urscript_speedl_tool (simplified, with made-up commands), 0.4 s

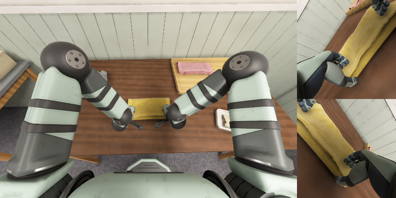R 100 596 300, 0 99 10, -9 -10 99, 46, tips 13 10 104, 18 69 105, 4 69 105, -11 69 102. L -96 594 290, 0 99 10, -8 10 -99, 45, tips 12 -10 104, 17 -68 105, 4 -69 105, -11 -69 102. Base. Head 0 55. Camera 622, 0 82 57, 100 0 0

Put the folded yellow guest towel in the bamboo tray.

right: speedl(in_tool([0.000, 0.001, 0.015, -0.03, 0.00, 0.00]), a=5)
right: rq_move(109)
right: set_thumb([0.000, 0.000, 0.000])
right: set_index([0.000, 0.000, 0.000])
right: set_middle([0.000, 0.000, 0.000])
right: set_ring([0.000, 0.000, 0.000])
left: speedl(in_tool([-0.002, -0.001, 0.013, 0.03, 0.00, 0.00]), a=5)
left: rq_move(110)
left: set_thumb([0.000, 0.000, 0.000])
left: set_index([0.000, 0.000, 0.000])
left: set_middle([0.000, 0.000, 0.000])
left: set_ring([0.000, 0.000, 0.000])
set_base([0.000, 0.000, 0.000])
set_head([0.00, 0.00])
